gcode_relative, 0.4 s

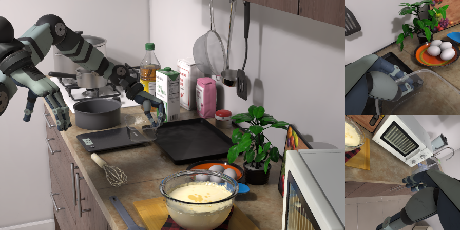R 436 -2 359, 0 0 -100, 100 0 0, 81, tips 13 -10 103, 18 89 104, 3 90 105, -11 90 102. L 370 633 128, 33 -43 -84, -82 -58 -2, 0, tips 13 -34 104, 18 -44 106, 3 -43 105, -10 -40 102. Camera 1136 -904 751, -40 86 -33, 91 42 -1

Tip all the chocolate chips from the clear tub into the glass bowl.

T2 G91 G1 X-25.4 Y24.1 Z-54.3 A-6.8 B-3.6 C3.6 S0.0
